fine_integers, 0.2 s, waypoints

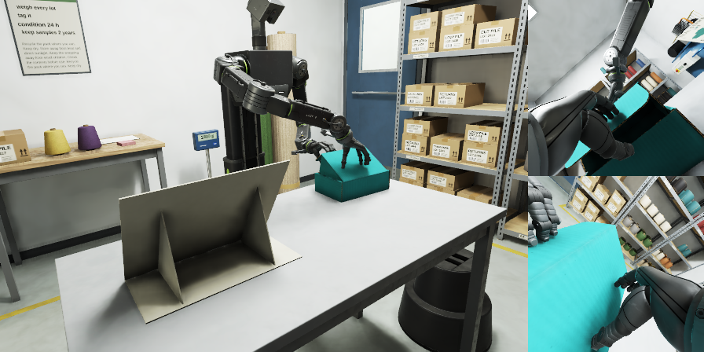R 524 35 924, 4 -1 -100, 29 96 0, 81, tips 13 -11 103, 18 81 106, 3 90 105, -11 90 102, -24 88 86. L 372 63 919, 77 -21 -60, -58 16 -80, 52, tips 13 -7 105, 18 -72 105, 3 -72 105, -11 -72 102, -23 -73 92. Base. Camera 1233 -1080 1281, -71 64 -29, 68 73 -5
52364,3466,92404,4625,30672,-46,8060,1278,-1053,10288,1784,8141,10584,306,8977,10517,-1053,8983,10180,-2381,8751,8598,37161,6312,91927,-14601,19178,-9607,5211,1274,-721,10466,1754,-7201,10529,322,-7183,10514,-1051,-7242,10220,-2310,-7326,9222,0,0,0

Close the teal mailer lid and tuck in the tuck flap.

52270,3556,92246,4606,30678,-72,8060,1308,-1032,10333,1881,8092,10596,312,8955,10502,-1050,8928,10184,-2331,8698,8660,38858,5986,89920,-14691,19302,-9465,5231,1282,-692,10466,1757,-7212,10529,326,-7236,10577,-1047,-7277,10219,-2300,-7547,9154,-9,6,1
